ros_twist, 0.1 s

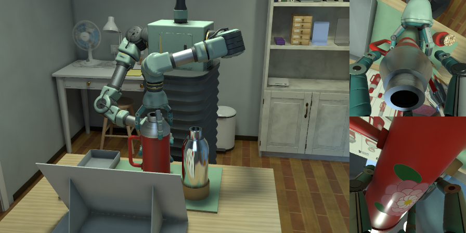R 515 93 124, 87 49 0, -49 87 0, 105, tips 0 -80 145, 35 36 146, -37 36 149. L 528 80 228, 0 0 -100, -90 43 0, 126, tips 0 71 147, 61 -36 147, -62 -36 146. Base. Camera 1710 600 778, -87 -33 -36, -35 94 -1

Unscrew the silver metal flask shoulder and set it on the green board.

right_twist: {linear: {x: 0.000, y: 0.000, z: 0.000}, angular: {x: 0.00, y: 0.00, z: 0.00}}
right_gripper: {position: 0.091}
right_thumb: {thumb_x: 0.000, thumb_y: 0.000, thumb_z: 0.000}
right_index: {index_x: 0.000, index_y: 0.000, index_z: 0.000}
right_middle: {middle_x: 0.000, middle_y: 0.000, middle_z: 0.000}
left_twist: {linear: {x: 0.000, y: 0.000, z: 0.000}, angular: {x: 0.00, y: 0.00, z: 0.00}}
left_gripper: {position: 0.126}
left_thumb: {thumb_x: 0.000, thumb_y: 0.000, thumb_z: 0.000}
left_index: {index_x: 0.000, index_y: 0.000, index_z: 0.000}
left_middle: {middle_x: 0.000, middle_y: 0.000, middle_z: 0.000}
cmd_vel: {linear: {x: 0.000, y: 0.000}, angular: {z: 0.00}}
